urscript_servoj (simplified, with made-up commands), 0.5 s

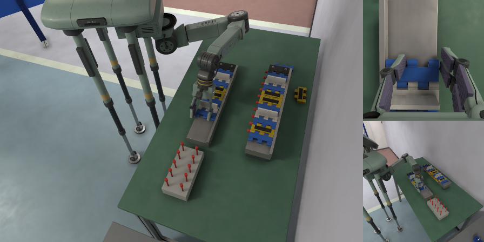R joints -8 98 73 127 78 74 -12, 393 -398 55, -15 -39 -91, -94 33 1, 60. Torso joints 588. Base. Camera 418 -1124 1035, -9 58 -81, 100 3 -9
servoj([-0.1469, 1.7019, 1.2752, 2.2178, 1.3640, 1.2990, -0.2076])
rq_move(128)
set_torso([0.588])
set_base([0.000, 0.000, 0.0000])

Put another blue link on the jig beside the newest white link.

servoj([-0.1400, 1.7520, 1.1953, 2.1651, 1.2780, 1.3516, -0.1978])
set_base([0.000, 0.000, -0.0001])
